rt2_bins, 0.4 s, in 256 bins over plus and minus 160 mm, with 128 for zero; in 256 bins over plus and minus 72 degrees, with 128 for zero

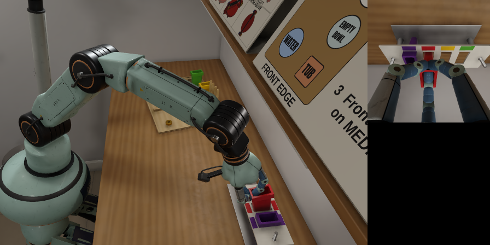R 546 -355 157, 33 0 -94, 48 86 17, 4, tips 0 -9 145, 6 2 145, -12 7 146. Base. Camera 319 -798 756, 10 78 -62, 99 -13 0

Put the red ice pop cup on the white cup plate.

0 135 128 107 128 137 128 255 128 128 128 128 128 128 128 128 128 128 128 128
